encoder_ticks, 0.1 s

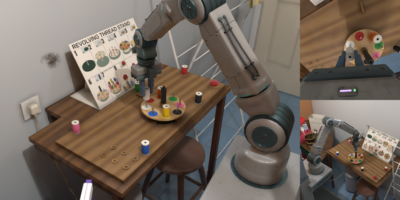R joints -1 32 -24 102 16 50 -7, 543 -155 916, -1 0 -100, -41 -91 1, 25. Torso joints 487. Camera -14 781 1580, 42 -73 -54, -86 -50 0
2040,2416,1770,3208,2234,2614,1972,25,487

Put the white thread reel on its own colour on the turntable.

2049,2431,1776,3202,2241,2602,1964,0,487
